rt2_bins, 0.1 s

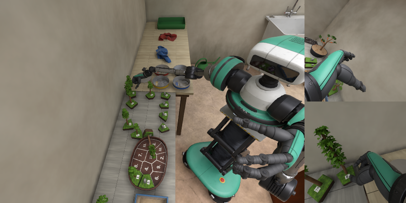R 367 -789 77, 65 25 -71, 35 -94 0, 18, tips 15 24 125, 15 70 126, 6 44 74, -10 40 66, -21 39 60. L 524 130 681, 61 -79 -2, -79 -60 -13, 96, tips 15 12 123, 21 -106 124, 4 -106 125, -13 -107 122, -28 -104 102. Base. Camera 763 171 1001, -34 -58 -74, -83 56 -5

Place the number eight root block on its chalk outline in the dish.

0 132 129 127 128 128 128 211 128 129 128 128 127 128 128 128 128 128 128 128 128 128 128 128 128 128 128 128 128 0 128 128 128 128 128 128 128 128 128 128 128 128 128 128 128 128 128 128
